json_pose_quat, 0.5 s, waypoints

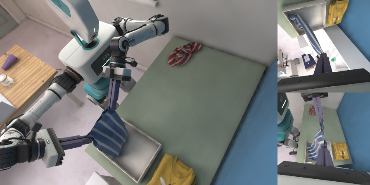R 414 -379 405, 23 58 -78, 97 -21 14, 3. L 411 -224 410, 27 -80 -53, 94 10 32, 3. Base. Camera 770 -321 1004, -43 30 -85, 80 57 -20
{"right": {"position": [0.414, -0.379, 0.405], "rotation": [0.155, -0.719, -0.611, -0.293], "gripper": 0.003}, "left": {"position": [0.411, -0.224, 0.410], "rotation": [0.439, 0.640, 0.598, -0.201], "gripper": 0.003}, "base": [0.000, 0.000, 0.000]}

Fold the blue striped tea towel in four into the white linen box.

{"right": {"position": [0.473, -0.380, 0.358], "rotation": [0.128, -0.713, -0.616, -0.310], "gripper": 0.000}, "left": {"position": [0.468, -0.226, 0.363], "rotation": [0.460, 0.642, 0.594, -0.152], "gripper": 0.005}}
